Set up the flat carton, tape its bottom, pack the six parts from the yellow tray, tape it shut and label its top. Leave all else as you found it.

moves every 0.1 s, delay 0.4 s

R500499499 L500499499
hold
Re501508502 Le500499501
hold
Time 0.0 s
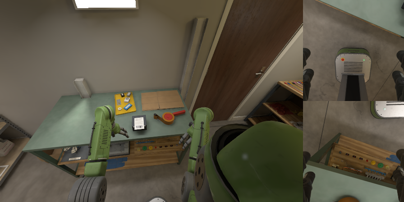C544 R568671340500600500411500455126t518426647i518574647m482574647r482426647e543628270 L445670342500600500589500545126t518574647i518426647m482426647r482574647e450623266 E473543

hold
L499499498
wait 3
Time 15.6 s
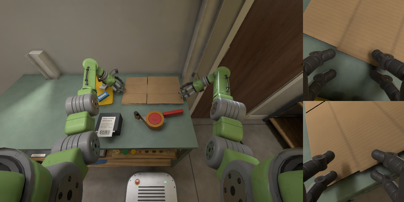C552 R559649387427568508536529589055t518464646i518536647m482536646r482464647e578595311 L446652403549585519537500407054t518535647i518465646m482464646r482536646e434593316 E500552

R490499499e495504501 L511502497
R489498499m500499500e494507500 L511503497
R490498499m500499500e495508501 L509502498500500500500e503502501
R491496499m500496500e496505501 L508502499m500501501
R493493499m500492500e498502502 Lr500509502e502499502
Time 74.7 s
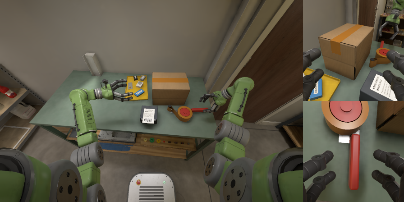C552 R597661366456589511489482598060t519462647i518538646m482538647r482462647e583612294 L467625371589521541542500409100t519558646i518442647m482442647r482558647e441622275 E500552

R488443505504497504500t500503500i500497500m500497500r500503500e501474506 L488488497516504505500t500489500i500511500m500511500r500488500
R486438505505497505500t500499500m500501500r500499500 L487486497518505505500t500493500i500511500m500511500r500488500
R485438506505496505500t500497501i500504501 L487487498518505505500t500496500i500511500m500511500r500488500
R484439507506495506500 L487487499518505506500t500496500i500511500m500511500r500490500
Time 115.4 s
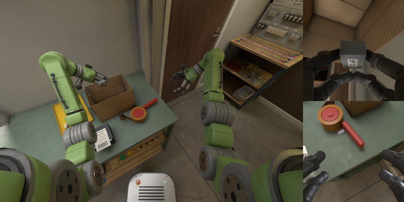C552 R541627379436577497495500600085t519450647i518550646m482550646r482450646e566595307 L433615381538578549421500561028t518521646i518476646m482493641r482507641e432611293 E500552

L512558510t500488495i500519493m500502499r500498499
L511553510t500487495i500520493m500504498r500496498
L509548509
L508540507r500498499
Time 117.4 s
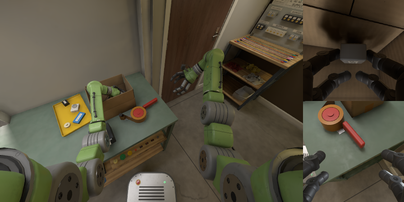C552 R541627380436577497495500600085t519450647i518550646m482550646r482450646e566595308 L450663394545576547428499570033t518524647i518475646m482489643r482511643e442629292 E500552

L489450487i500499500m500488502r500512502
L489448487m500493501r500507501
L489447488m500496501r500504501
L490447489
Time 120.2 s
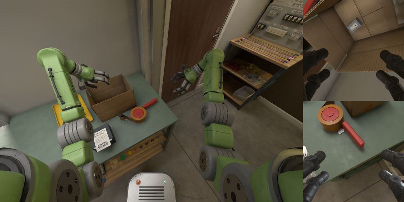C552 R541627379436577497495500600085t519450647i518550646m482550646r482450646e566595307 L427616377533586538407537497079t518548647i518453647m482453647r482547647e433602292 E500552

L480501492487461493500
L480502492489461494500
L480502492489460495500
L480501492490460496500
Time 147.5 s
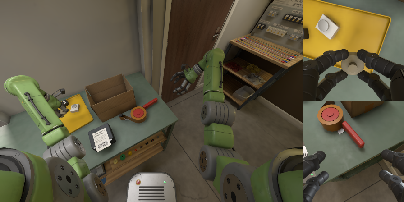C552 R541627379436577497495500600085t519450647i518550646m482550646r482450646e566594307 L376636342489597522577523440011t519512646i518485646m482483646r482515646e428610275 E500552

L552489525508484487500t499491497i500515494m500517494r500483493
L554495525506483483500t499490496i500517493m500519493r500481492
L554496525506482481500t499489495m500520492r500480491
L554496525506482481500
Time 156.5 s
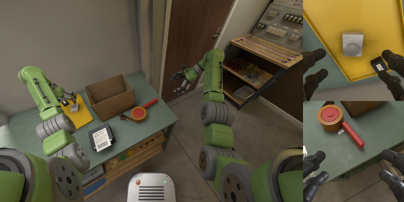C552 R541627379436577497495500600085t519450647i518550646m482550646r482450646e566595307 L361649366497599516403501477084t519550646i518450646m482450647r482550647e411605297 E500552

L500540504i500505500m500504500
L500541504t500498500i500505500m500505500r500495500
L500532503i500505500m500505500r500495500
L500526502i500505500m500505500r500495500
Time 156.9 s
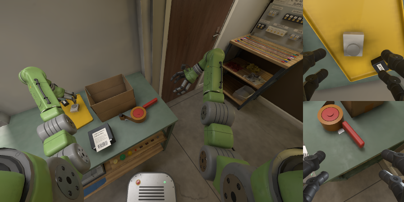C552 R541627379436577497495500600085t519450647i518550646m482550646r482450646e566595307 L361650366496598517403500477080t519548646i518451646m482451647r482549647e411606297 E500552

L500521501t500495500i500505500m500505500r500495500
L500511501i500505500m500505500r500495500
Lt500495500i500505500m500505500r500495500
Lt500495500i500505500m500505500r500495500
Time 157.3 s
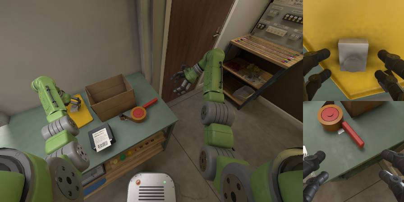C552 R541627379436577497495500600085t519450647i518550646m482550646r482450646e566595307 L361667368497599517403500477071t519544646i518457646m482456647r482543647e412610297 E500552

Lt500495500i500505500m500505500r500495500
Lt500495500i500505500m500505500r500495500
Lt500495500i500505500m500505500r500495500
Lt500495500i500505500m500505500r500495500
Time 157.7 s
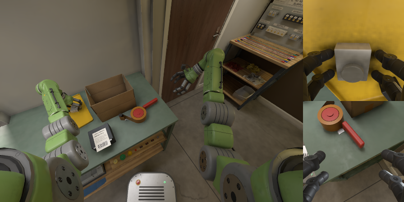C552 R541627379436577497495500600085t519450647i518550646m482550646r482450646e566595307 L361671369496598517403500477060t519539646i518463646m482462647r482537647e411611298 E500552

Lt500495500i500505500m500505500r500495500
Lt500498500i500504499m500504499r500496499
Lt500493498i500512497m500512497r500488497
L502499498t500488497i500519495m500520495r500481495
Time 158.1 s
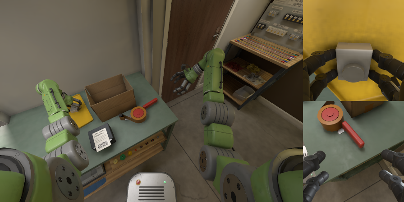C552 R541627379436577497495500600085t519450647i518550646m482550646r482450646e566595307 L361671369496598517403500477048t519533646i518468647m482467647r482532647e411611298 E500552

L503498498t500486496i500521494m500521494r500479494
L502498499
hold
L501498499
hold
L501490497
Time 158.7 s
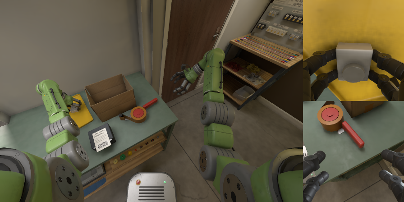C552 R541627379436577497495500600085t519450647i518550646m482550646r482450646e566595307 L361671369496598517403500477045t519531646i518470646m482470646r482530647e412611297 E500552

L502474495
L503459494500499500500
L506449494
L511444496
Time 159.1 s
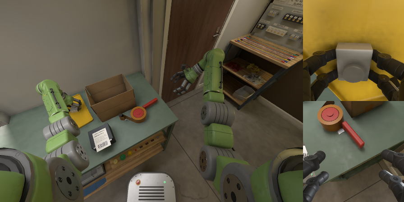C552 R541627379436577497495500600085t519450647i518550646m482550646r482450646e566595307 L361671369496598517403500477044t519531646i518470646m482470646r482530646e412611297 E500552

L520444500498499499500
L528445505
L534446508497499499500
L538450509497498499500
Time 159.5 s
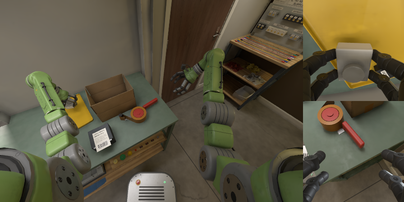C552 R541627379436577497495500600085t519450647i518550646m482550646r482450646e566595307 L363653367496598517403500476044t519531646i518470646m482470646r482530646e412608297 E500552

L541454510498497499500
L547465511499495499500
L554478513500493499500
L559488515500492500500
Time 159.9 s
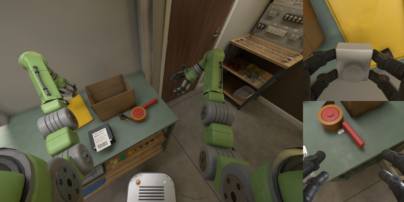C552 R541627379436577497495500600085t519450647i518550646m482550646r482450646e566595307 L374631369496599514403500474044t519531646i518470646m482470646r482530646e416598300 E500552

L561493515501491500500
L561495515502491500500
L560497515502491501500
L553504513501492501500
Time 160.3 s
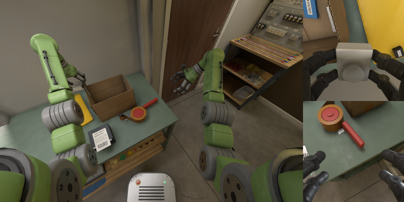C552 R541627379436577497495500600085t519450647i518550646m482550646r482450646e566595307 L395618375495599513406500466044t519531646i518470646m482470646r482530646e426588302 E500552

L541517510501493500500
L525533508
L509549505
L500557502
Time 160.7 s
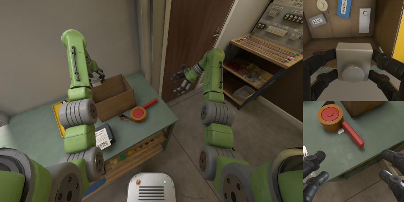C552 R541627379436577497495500600085t519450647i518550646m482550646r482450646e566595307 L421617382491599515411499454044t519531646i518470646m482470646r482530646e439587303 E500552

Re500499502 L497558501e500537497
L497554501501500500500
L498550501
L498543501
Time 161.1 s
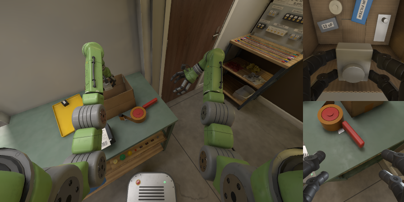C552 R541627379436577497495500600085t519450647i518550646m482550646r482450646e565595307 L430634386491599514414499449044t519531646i518470646m482470646r482530646e445595304 E500552

L498536500
L498528500
L499523500
L499515500
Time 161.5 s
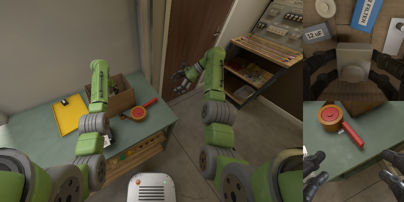C552 R541625379436577497495500600085t519450647i518550646m482550646r482450646e566593307 L429655387491599515414500449044t519531646i518470646m482470646r482530646e446606302 E500552

L500505499
hold
hold
hold
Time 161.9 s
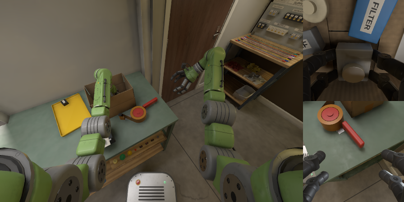C552 R541625379436577497495500600085t519450647i518550646m482550646r482450646e566593307 L429667387491599515414500449044t519531646i518470646m482470646r482530646e445612302 E500552

hold
hold
L499500499
hold
hold
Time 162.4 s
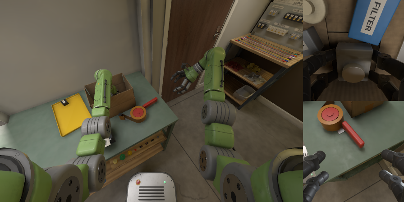C552 R541625379436577497495500600085t519450647i518550646m482550646r482450646e566593307 L429668387491598515414500449044t519531646i518470646m482470646r482530646e445613301 E500552

hold
Lt500493499i500510498m500510498r500489498
Lt500499500i500501500m500501500r500499500
Lt500501500i500499500m500499500r500501500
Lt500501500i500499500m500499500r500501500
Lt500502500i500498500m500498500r500502500
Lt500503500i500497500m500498500r500502500
Lt500506500i500493500m500494500r500506500
Lt500504500i500494500m500495500
Li500496500
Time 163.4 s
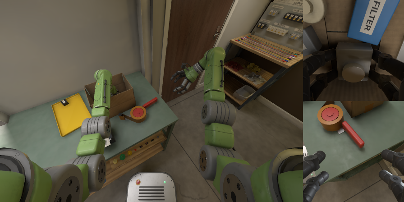C552 R541625379436577497495500600085t519450647i518550646m482550646r482450646e566593307 L428668388491598515414500449048t519533647i518468646m482468647r482532647e445613301 E500552

Li500499500r500501500
hold
hold
L500493498
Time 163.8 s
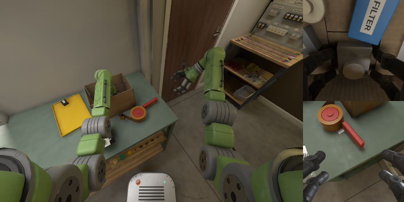C552 R541625379436577497495500600085t519450647i518550646m482550646r482450646e566593307 L428668388491598515414500449058t519538647i518463646m482463647r482537647e445613301 E500552

L500482498
L501470497
L502461496
L502453496
L501445496
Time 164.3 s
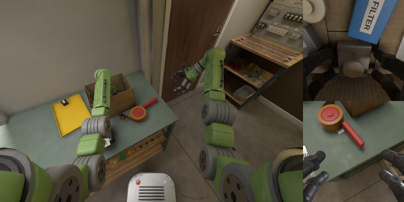C552 R541625379436577497495500600085t519450647i518550646m482550646r482450646e566593307 L428666387491598515414500449060t519538647i518462646m482462647r482538647e445612301 E500552

L501441496
L502440496
L502440496
L502440496
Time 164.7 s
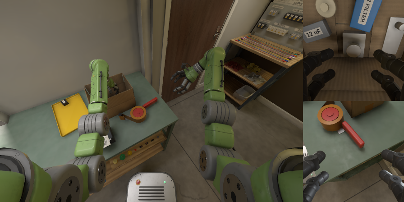C552 R541625379436577497495500600085t519450647i518550646m482550646r482450646e566593307 L429648386491598516414500449060t519538647i518462646m482462647r482538647e445606302 E500552

L502453496e500468507
L501477497e500485505
Le500496503
hold
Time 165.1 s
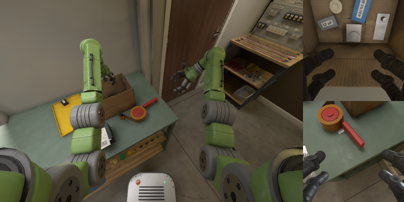C552 R541625379436577497495500600085t519450647i518550646m482550646r482450646e566593307 L430623385491598516414500449060t519538647i518462646m482462647r482538647e445592304 E500552

hold
L474502496503496502500t500506500i500494500m500494500r500505500
L449505492505492505500r500506500
L437506489506491506500
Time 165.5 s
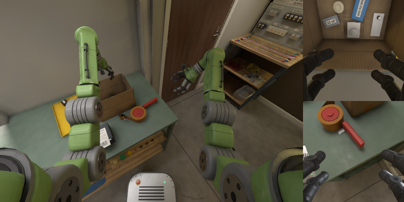C552 R541626379436577497495500600085t519450647i518550646m482550646r482450646e566593307 L430615385491598515414500449060t519538647i518462646m482462647r482538647e445584305 E500552

L437506490506492506500
L438506491506492507500
L439506491507492507500
L441508491507492507500
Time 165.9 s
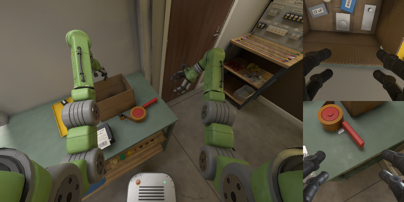C552 R541626379436576497495500600085t519450647i518550646m482550646r482450646e565593307 L416616383485597519418499443069t519543647i518457647m482457647r482542647e441588303 E500552

L443513491507493507500
L445521491508494508500
L448529491509495508500
L451535492509496508500
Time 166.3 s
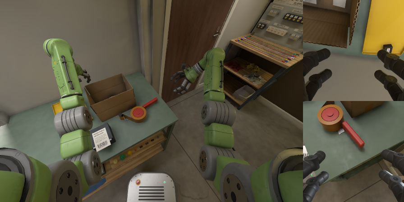C552 R541626379436577497495500600085t519450647i518550646m482550646r482450646e566593307 L389619380474593525425498433071t519544647i518457646m482456647r482544647e432595300 E500552

L452539492509497509500
L453540493509498509500
L456537493509498508500
L473522495506498506500
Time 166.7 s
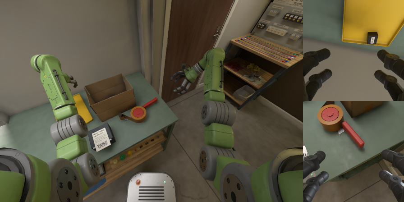C552 R541626379436577497495500600085t519450647i518550646m482550646r482450646e566593307 L365629377463587533432498427071t519544647i518456646m482456647r482544647e425604296 E500552

hold
hold
L502499500
hold
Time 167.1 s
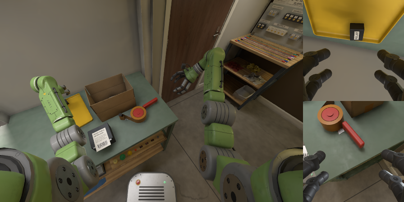C552 R541626379436577497495500600085t519450647i518550646m482550646r482450646e566593307 L345645374453578541434500425071t519544647i518456646m482456647r482544647e421615289 E500552

L499503500t500497500i500503500m500503500r500497500
L492521507t500491500i500509500m500508500r500492500
L484539513501501500500t500488500i500512500m500512500r500488500
L483541513t500488500i500512500m500512500r500488500
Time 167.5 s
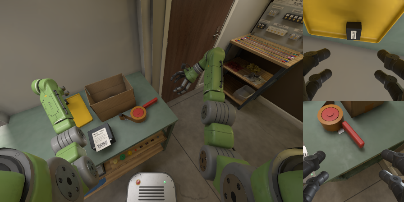C552 R541626379436577497495500600085t519450647i518550646m482550646r482450646e566593307 L344646375451577542435499424071t519544647i518456646m482456647r482544647e420616289 E500552

L487533511t500488500i500512500m500512500r500488500
L490525509t500488500i500512500m500512500r500488500
L492520506t500490500i500512500m500512500r500488500
Re500499502 L496511503t500497499i500505499m500506499r500494499e495499507
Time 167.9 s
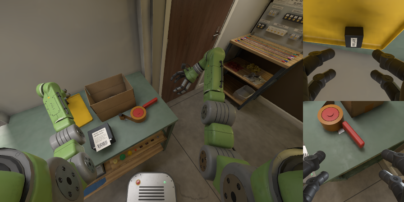C552 R541626379436577497495500600085t519450647i518550646m482550646r482450646e566593307 L339657378452577542434500425052t519534647i518466647m482465647r482535647e418616291 E500552

L500505500t500493497i500513496m500509496r500490496
Lt500487494i500520492m500514493r500485493
Lm500513495
Lt500484495i500521493m500510497r500490496
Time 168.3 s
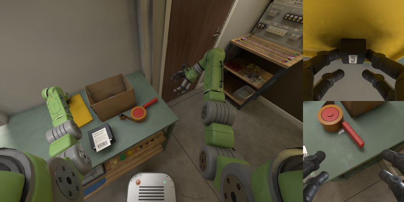C552 R541626379436577497495500600085t519450647i518550646m482550646r482450646e566593307 L335667382451576542434500425032t519523647i518475647m482479647r482521647e414614295 E500552

Lr500496499
hold
Lt500485495
L502499498
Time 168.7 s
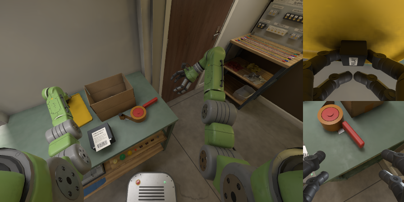C552 R541625379436577497495500600085t519450647i518550646m482550646r482450646e566592307 L335667383451576543434500425030t519523646i518476646m482492641r482507641e413614295 E500552

L507488494
L513473489
L517459485500500500500
L522452484499500500500
L529449487497503499500
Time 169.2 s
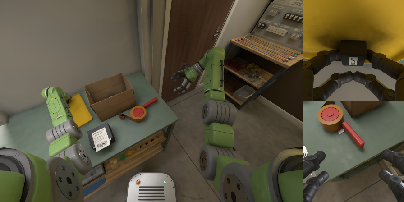C552 R541625379436577497495500600085t519450647i518550646m482550646r482450646e566592307 L335667382452577542434500425030t519522646i518476646m482494641r482507641e414614295 E500552

L535451492494506499500
L540453498491509498500
L545454503488511497500
L547455505487512497500
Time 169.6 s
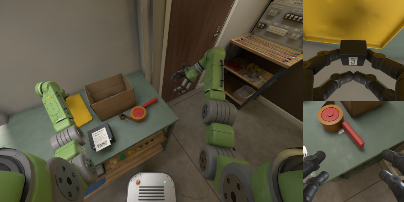C552 R541625379436577497495500600085t519450647i518550646m482550646r482450646e566592307 L343650376452577542434499425030t519522646i518476646m482494641r482507641e419617290 E500552

L548456505487512498500
L548461504489516497500
L550467504490522495500
L552478504492530493500
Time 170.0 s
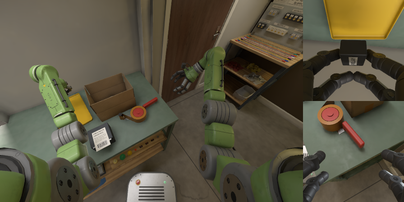C552 R541625379436577497495500600085t519450647i518550646m482550646r482450646e566592307 L361631376459584537424491436030t519522646i518476646m482494641r482507641e423610292 E500552

L553488505495537491500
L554494505497540489500
L554495505498542489500
L555495505502542490500
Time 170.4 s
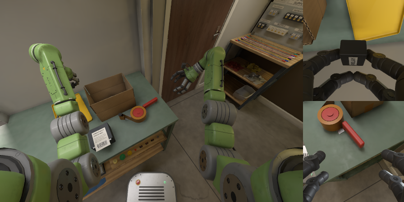C552 R541625379436577497495500600085t519450647i518550646m482550646r482450646e566592307 L382616378473590533409487461030t519522646i518476646m482494641r482507641e428599297 E500552

L555496505507541490500
L555497504512541490500
L555498504515540489500
L551504505514535490500
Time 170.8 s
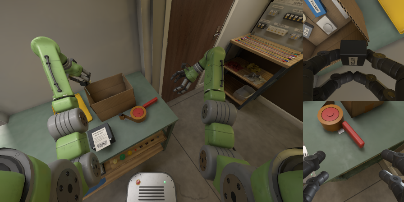C552 R541625379436577497495500600085t519450647i518550646m482550646r482450646e566592307 L406614381507593535402500519030t519522646i518476646m482494641r482507641e430593297 E500552

L545513506512529492500
L535529507508519495500
L525545507504510497500
L519554507502504498500
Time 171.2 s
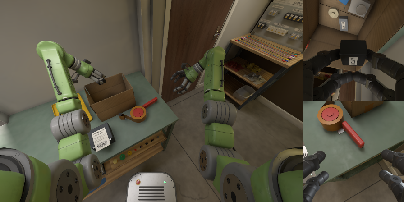C552 R541625379436577497495500600085t519450647i518550646m482550646r482450646e566592307 L430613384541583537429504571030t519522646i518476646m482494641r482507641e431595297 E500552

L516556507
L514553506
L512548506
L510539505
